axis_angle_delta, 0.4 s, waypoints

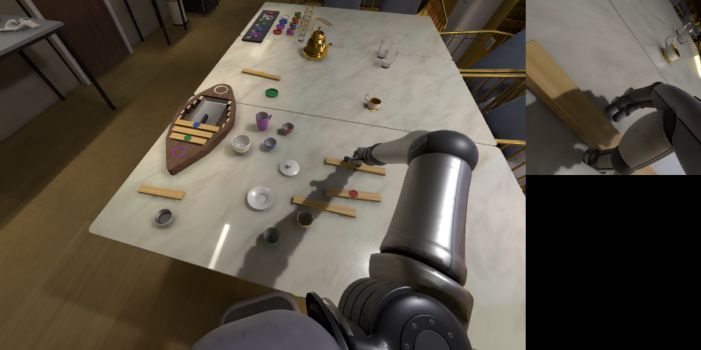R 519 -515 17, 0 0 -100, 86 -50 0, 46, tips 13 10 104, 19 69 105, 5 69 105, -8 34 55. Base. Head -15 55. Camera 121 -21 674, 55 -15 -82, -26 -97 0

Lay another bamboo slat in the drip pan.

position: 0.0 0.0 0.1; gripper: 2.7; thumb: 0.2 1.2 0.0; index: -0.1 -0.9 0.0; middle: -0.2 -0.8 0.1; ring: 0.0 0.0 0.0
base: 0.0 0.0 0.0
head: 0.2 -0.1
